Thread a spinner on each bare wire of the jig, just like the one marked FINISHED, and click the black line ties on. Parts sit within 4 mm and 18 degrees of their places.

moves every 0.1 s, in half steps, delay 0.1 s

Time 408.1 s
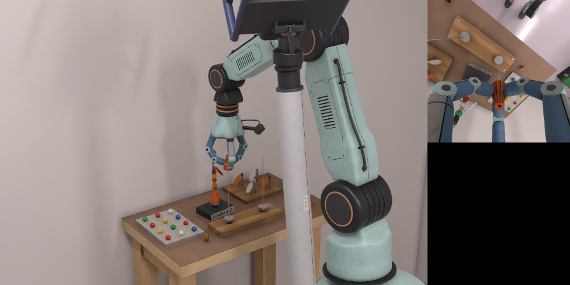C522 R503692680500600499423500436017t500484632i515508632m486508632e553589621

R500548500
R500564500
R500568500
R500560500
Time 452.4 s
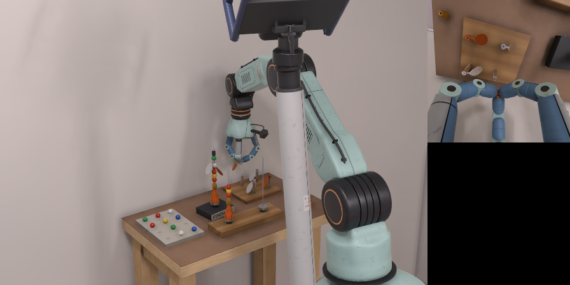C522 R514714742501600499403500475005t500489632i509505632m491505632e543622666

R496472479500536500500
R496474477500536500500
R496474477500536500500
R496476477498536500500
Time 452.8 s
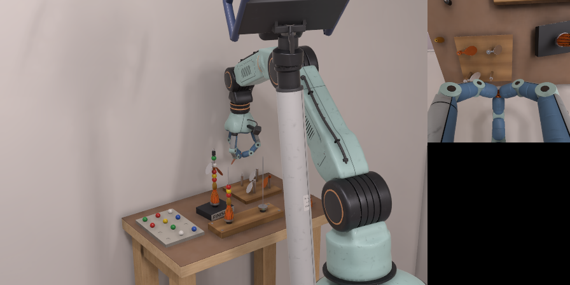C522 R513708737501600500400501502005t500489632i509505632m491505632e544616661

R494476477498536500500
R494476477500536500500
R496478475500536500500
R497478473500536500500
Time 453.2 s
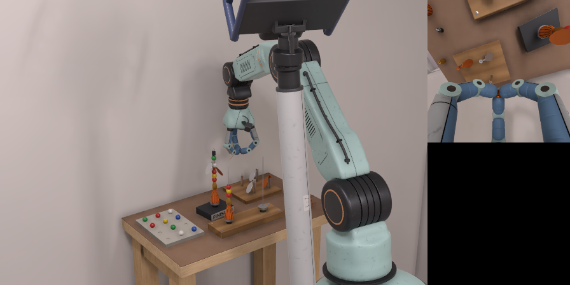C522 R512703732501600499404501530005t500489632i509505632m491505632e544611656

R495480473500536500500
R495480473500536500500
R495480473498536500500
R497480473498536500500
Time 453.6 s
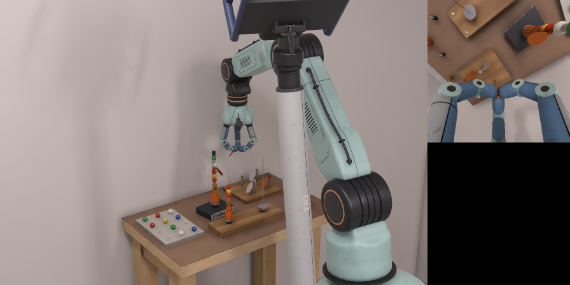C522 R511699726501600499416501554005t500489632i509505632m491505632e545607651

R497480473500536500500
R495482471500536500500
R493482470500536500500
R495484471500536500500
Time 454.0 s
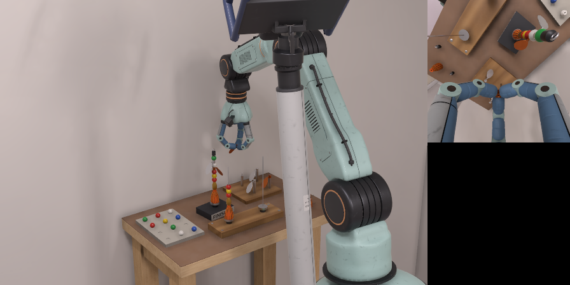C522 R510695720501600500434501575005t500489632i509505632m491505632e546602646

R495482471500536500500
R495484471498536500500
R495484471498536500500
R495484471500536500500
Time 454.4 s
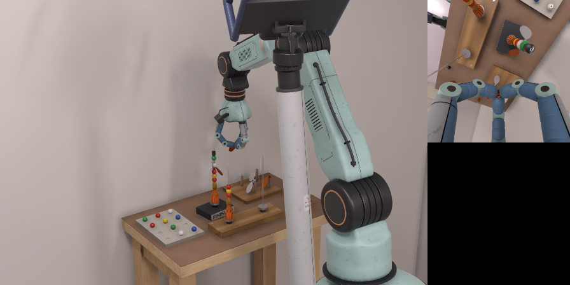C522 R509691713501600499457501590005t500489632i509505632m491505632e547599641

R495486469500536500500
R495486469500536500500
R494486468500536500500t500503498i498499499
R494488468500536500500
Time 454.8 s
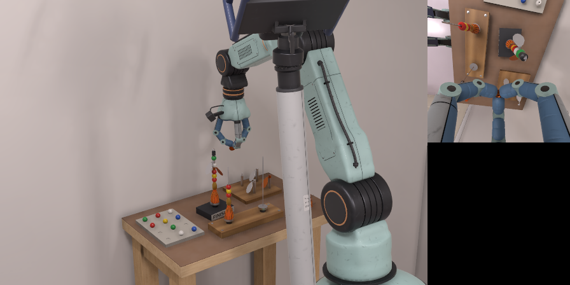C522 R507688706501600500483500599005t500489632i509505632m491505632e549595635

R495490469498536500500
R495488469498536500500
R494488468500536500500
R494490468500538500500
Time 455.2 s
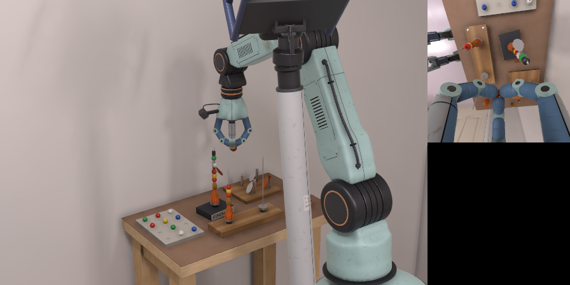C522 R506685700501600500510500599005t500490632i509505632m491505632e550593631

R494492466500536500500
R494492466500536500500
R494492466500536502500
R494496466500538502500
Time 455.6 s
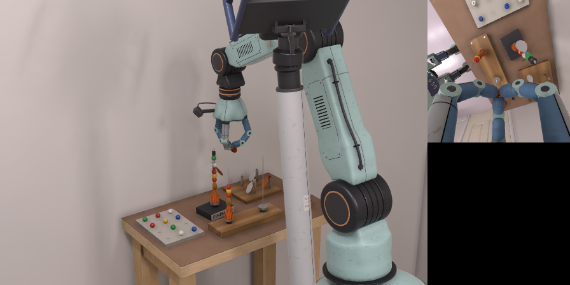C522 R505684692501600500537500593005t500490632i509505632m491505632e552590626

R494498466500536500500
R496500467500536500500
R494502466500536500500
R495510469498536500500
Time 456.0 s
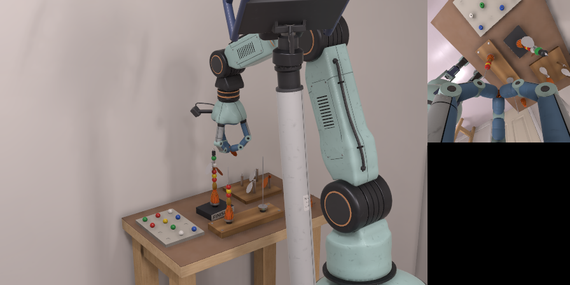C522 R504684685501600500561499579005t500490632i509505632m491505632e554588621

R495516473498536500500
R495518481500532500500
R498520487500526500500t500502499i497499498m504499498
R499516494500520500500
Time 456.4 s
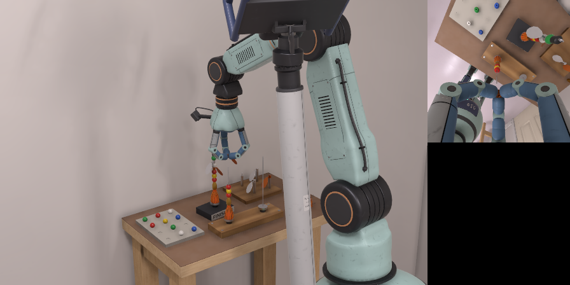C522 R503687680501600500578499562005t500490632i509505632m491505632e554588620

R500512498500514500500
R500506500
R500502500
hold
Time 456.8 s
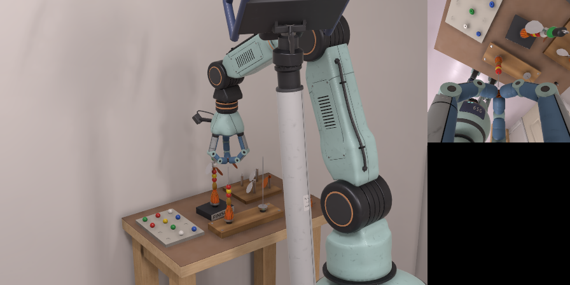C522 R503689680501600500582499557005t500490632i509505632m492505632e554588620

hold
R500502500
R500508500
R500512498
R500512498
R500510500
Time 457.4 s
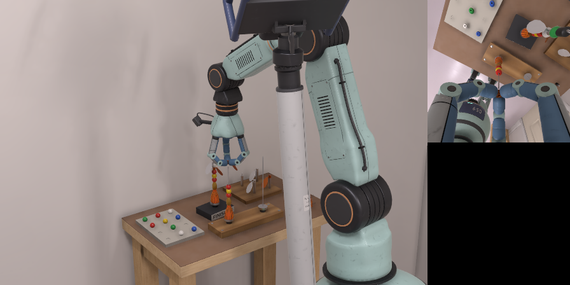C522 R503691680501600500582499558005t500490632i509505632m492505632e553588621

R500510500
R500512500
R500512500
R500510500
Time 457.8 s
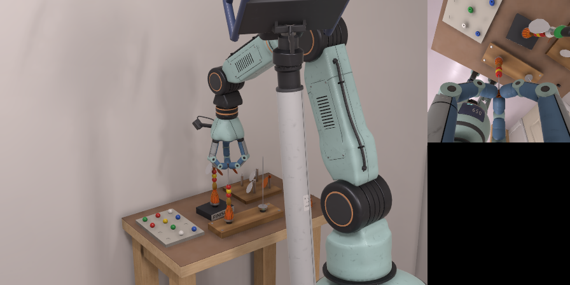C522 R503693680501600499582499558005t500490632i509505632m492505632e552589622

R500506500
hold
hold
R500516500
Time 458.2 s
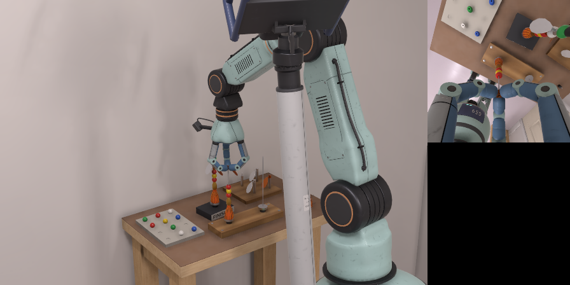C522 R503694680501600500582499558005t500490632i509505632m492505632e552589622

R500534500
R500544500
R500544500
R500534500
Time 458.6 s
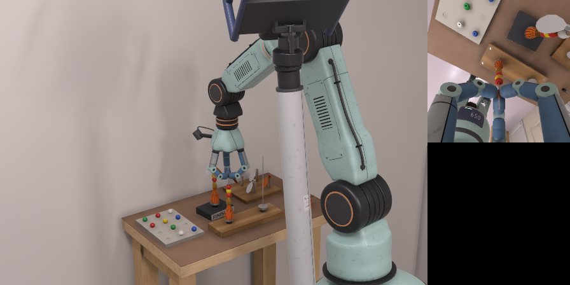C522 R503703680501600499582499558005t500490632i509505632m492505632e550591625

R500522500
R500510500
hold
hold
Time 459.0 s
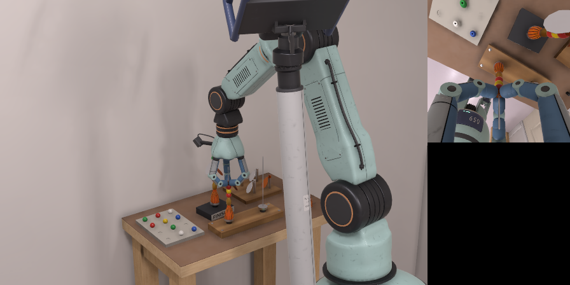C522 R503705680501600500582499558005t500490632i509505632m492505632e549591626

Rt500501499m502499498
Ri499499500m501500500
Rt500499500i501501500m499501500
Rt500497500i503502500m497502500
Rt500495500i505503500m496502500
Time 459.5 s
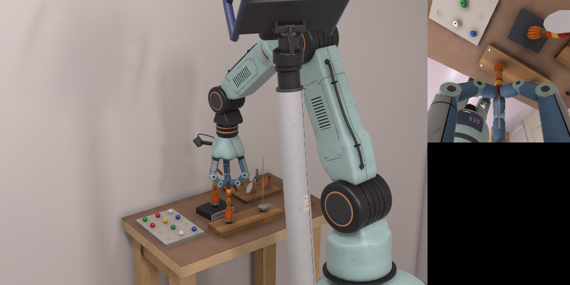C522 R503705680501600500582499558007t500489632i510506633m491506632e549591626

Rt500493500i507504500m493504500
Ri505503500m494503500
Ri503501500
hold
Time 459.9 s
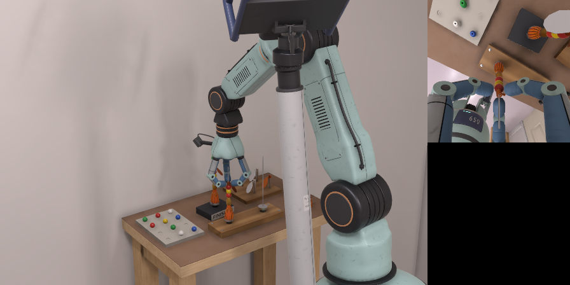C522 R503705680501600500582499558021t500482632i516510633m484510632e549591626

hold
R500498500
R500480500
R500458500
